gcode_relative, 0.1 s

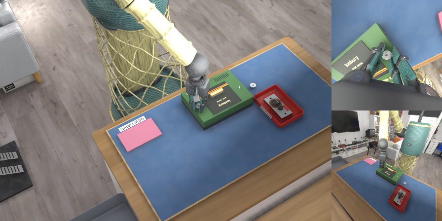R 754 -99 98, -1 1 -100, -81 -58 0, 21. Camera 1656 -652 1429, -56 25 -79, 51 85 -9

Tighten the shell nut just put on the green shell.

G91 G1 X0.0 Y0.0 Z0.0 A0.1 B-0.1 C-12.6 S13.9
